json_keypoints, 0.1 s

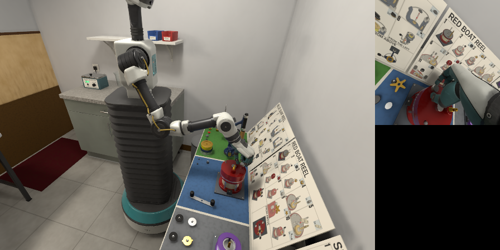R 556 -365 137, 0 -1 -100, 95 -31 0, 13, tips 15 27 124, 16 67 126, 6 44 71, -10 40 62, -22 40 56. Base. Camera 334 -1015 712, -6 86 -51, 100 8 2
{"arm": {"points": [557.0, -363.7, 257.2, 540.8, -359.5, 137.2, 572.1, -369.6, 137.2], "thumb": [14.6, 27.2, 124.1], "index": [15.7, 66.5, 125.9], "middle": [6.4, 43.7, 70.8], "ring": [-9.7, 40.3, 62.5], "little": [-21.6, 39.9, 56.2]}, "base": [0.0, 0.0, 0.000]}

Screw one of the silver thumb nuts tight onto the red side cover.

{"arm": {"points": [556.7, -365.7, 257.4, 540.1, -368.2, 137.4, 572.7, -363.0, 137.3], "thumb": [14.7, 27.0, 124.2], "index": [15.7, 66.3, 126.0], "middle": [6.4, 43.3, 72.8], "ring": [-9.8, 40.5, 63.7], "little": [-21.9, 40.4, 57.3]}, "base": [0.1, 0.1, 0.000]}
